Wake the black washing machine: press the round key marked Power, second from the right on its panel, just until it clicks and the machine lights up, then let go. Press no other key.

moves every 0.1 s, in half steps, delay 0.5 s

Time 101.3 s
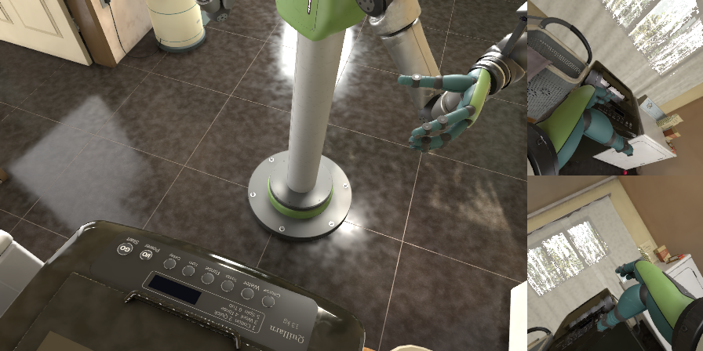C555 R427606463524512404411462473096t515488623i521606624m504606625r487607622l472604602e454685556 L555608356401515502501493600096t515512623i521394624m504394625r487393622l472396602e609676418

hold
Lt507496501i500497499m500499500
Lt537474501i501491496m500491499r500496499
Lt558443487i503475486m500478495r499487495l497496497
Lt551418467i505469479m500461482r497472485l494491493
Lt512411453i505470475m500464479r496469480l490484486
Lt487437463i503485485m501480487r496478484l491484485
Lt479467481i501496496m501493493r498491492l494492492
Li499501502m500501500l497497497
Lt494505505i493524518m499526516r500512509l499501500
Lt492521511i490558527m499572516r502555520l502523512
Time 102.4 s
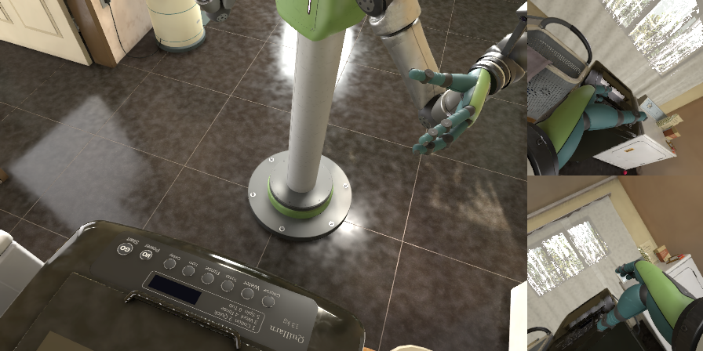C555 R427606463524512404411462473096t515488623i521606624m504606625r487607622l472604602e454685556 L555608356401515502501492600067t579447605i525367608m504363615r486373613l468392600e609676418

Lt483536511i492580521m501598482r506592495l510563506
Lt471544501i498566507m503577454r507584461l515575477
Lt472538496i500537498m502535454r504547448l513554458
Lt480522494m501507478l508518463
Lt490511496m500501494l503501483
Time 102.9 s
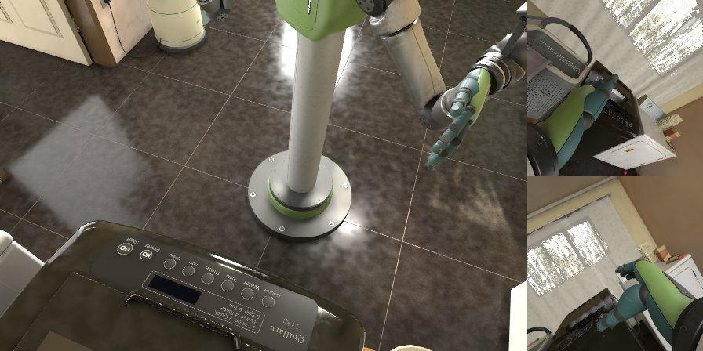C555 R427606463524512404411462473096t515488623i521606624m504606625r487607622l472604602e454685556 L555608356401515502501493600018t558402580i522372612m504364616r483365607l461383592e609676418

Lt497502497i501504499r500500496l501499494
L490504497496500499500t499501498r500500498
L475512493493500496500t499501498i500502499
L451524484487502494500
L427536477480502490500t499501499
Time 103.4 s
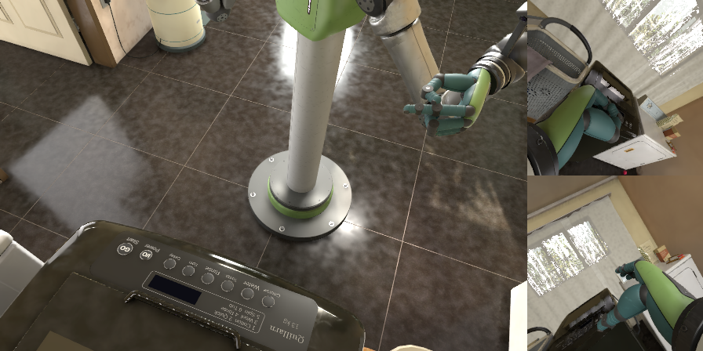C555 R427606463524512404411462473096t515488623i521606624m504606625r487607622l472604602e454685556 L555608356401515502501493600000t524453584i516448626m506456576r490460569l478462563e609676418

L410540472475502487500i500501500
L404540473471502485500i500500501
L401540474471504485500
L399538473471504485500e468508482
L398536473471502485500
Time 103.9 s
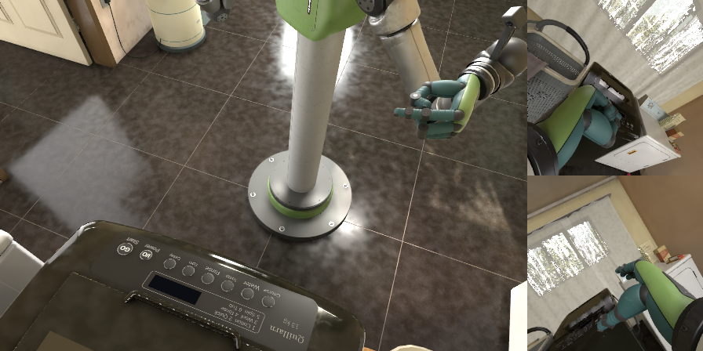C555 R427606463524512404411462473096t515488623i521606624m504606625r487607622l472604602e454685556 L547612353402519502502500600000t522456581i517452624m506456575r490460566l478461560e605678418

L399534475471502485500
L398536477471504484500
L399536475471504484500e460498466
L399534475471502484500e451498467
L399534475471502484500e450496465
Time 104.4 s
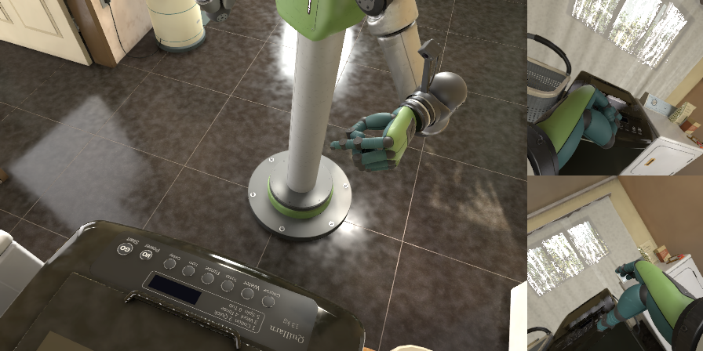C555 R427606463524512404411462473096t515488623i521606624m504606625r487607622l472604602e454685556 L520624345405532499508526596000t521456581i517453624m506456575r490460566l478461560e598680414

L399536475471504484500e449494467
L401536476471504484500e447494468
L403536476471502484500e442492471
L403540476471502484500e439492474
L403542476470504481500e438490476
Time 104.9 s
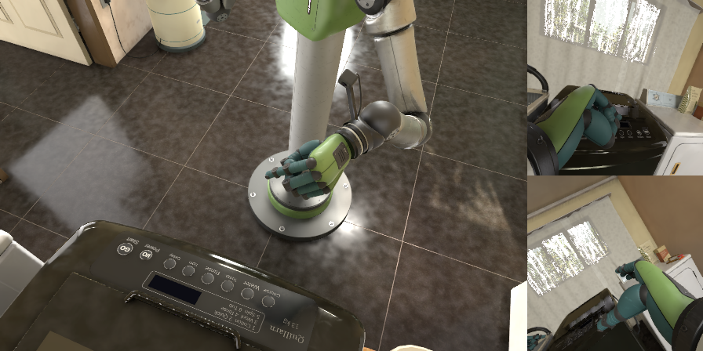C555 R427606463524512404411462473096t515488623i521606624m504606625r487607622l472604602e454685556 L492634338412546492517549586000t521456581i517453624m506456575r490460566l478461560e587679404

L407544478470504481500
L409548476471502484500
L413552477471502484500
L423550478474502482500
L435550479477502485500
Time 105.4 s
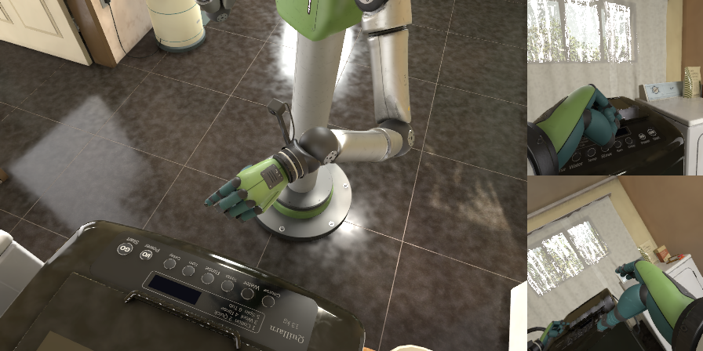C555 R427606463524512404411462473096t515488623i521606624m504606625r487607622l472604602e454685556 L466645331419556481530566569000t521456581i517453624m506456575r490460566l478461560e571677396

L452540484482500489500
L472528490488500492500
L485514496493500496500
hold
hold
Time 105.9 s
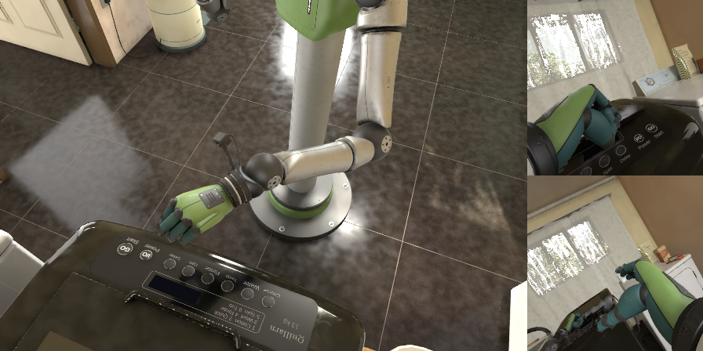C555 R427606463524512404411462473096t515488623i521606624m504606625r487607622l472604602e454685556 L442658325429563468544575549000t521456581i517453624m506456575r490460566l478461560e557673391

L502500499
hold
hold
L497520503
L494540507
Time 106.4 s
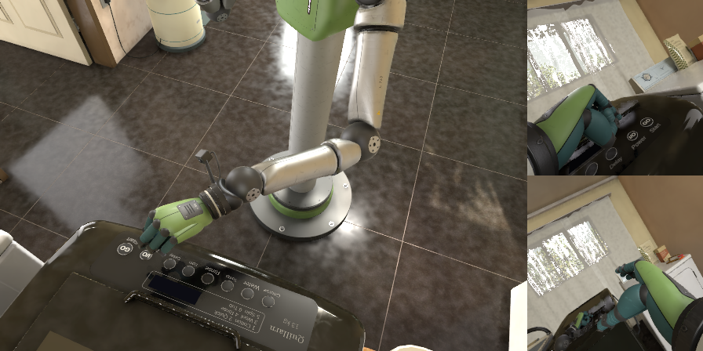C555 R427606463524512404411462473096t515488623i521606624m504606625r487607622l472604602e454685556 L437663323432563463548576543000t521456581i517453624m506456575r490460566l478461560e553672390

L494546507
L495538503
L496530499
L499518498
L499512498
L499510498
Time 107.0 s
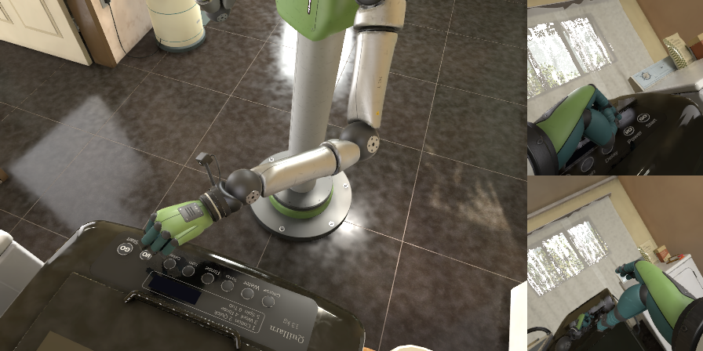C555 R427606463524512404411462473096t515488623i521606624m504606625r487607622l472604602e454685556 L436669323432563463548577543000t521456581i517453624m506456575r490460566l478461560e552674393

hold
hold
hold
L503486503
L507466510
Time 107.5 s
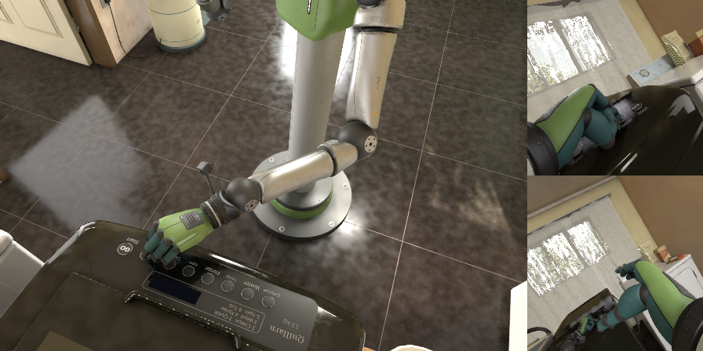C555 R427606463524512404411462473096t515488623i521606624m504606625r487607622l472604602e454685556 L435675323432563463548577543000t521456581i517453624m506456575r490460566l478461560e552675393

L514442523
L525424536e516510511
L538420548e525516513
L546430557e532516513
L542452549e532512513
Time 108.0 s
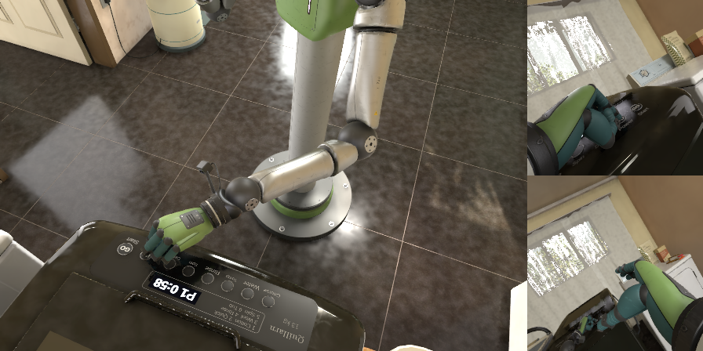C555 R427606463524512404411462473096t515488623i521606624m504606625r487607622l472604602e454685556 L436672324432563463548576543000t521456581i517453624m506456575r490460566l478461560e553675393

L533470537e526510510
L517486519e515504504
Le506500502
L500500500
hold
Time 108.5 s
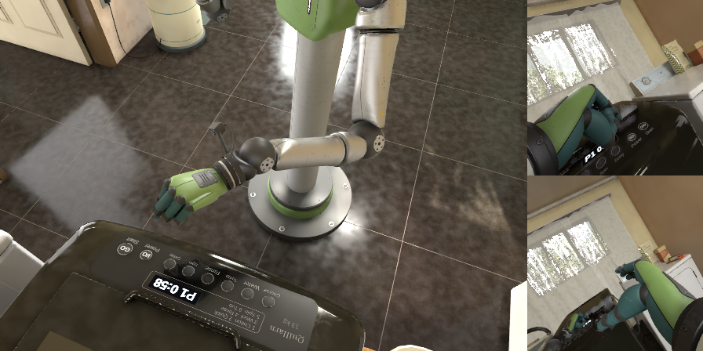C555 R427606463524512404411462473096t515488623i521606624m504606625r487607622l472604602e454685556 L446653337432563463548577543000t521456581i517453624m506456575r490460566l478461560e559678397

hold
hold
hold
hold
hold
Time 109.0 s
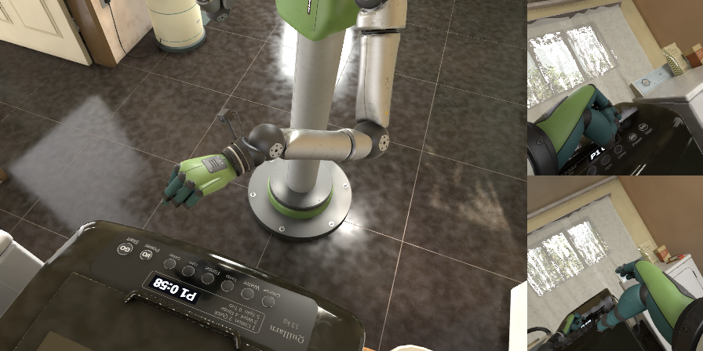C555 R427606463524512404411462473096t515488623i521606624m504606625r487607622l472604602e454685556 L448651339432563463548576543000t521456581i517453624m506456575r490460566l478461560e561679398

hold
hold
hold
hold
hold
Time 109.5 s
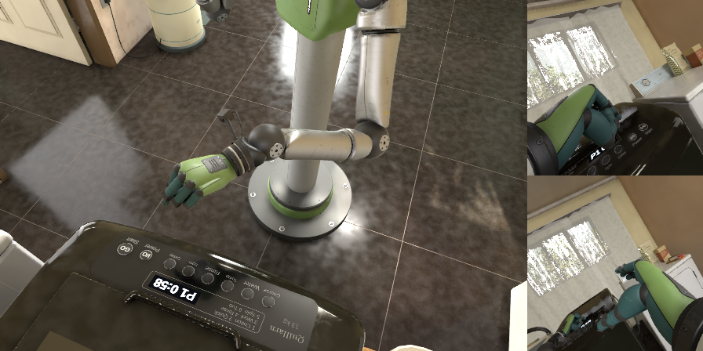C555 R427606463524512404411462473096t515488623i521606624m504606625r487607622l472604602e454685556 L448651339432563463548576543000t521456581i517453624m506456575r490460566l478461560e561679398

done
